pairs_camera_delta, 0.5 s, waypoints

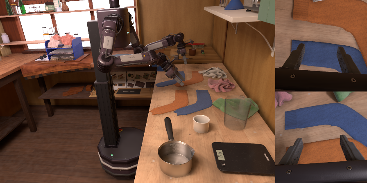R 290 -65 1319, 72 69 12, -25 42 -87, 72. L 399 -251 1706, 31 88 36, -12 42 -90, 63. Base. Camera 1514, -7 -91 -42

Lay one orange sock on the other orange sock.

R: position x=+30 y=-24 z=+98 rotation rx=+0.9 ry=+10.9 rz=+5.2 grip=-3 | L: position x=+63 y=+1 z=+29 rotation rx=+0.1 ry=+0.2 rz=-1.0 grip=-3 | base forward=+0 left=+0 turn_left=+0.0
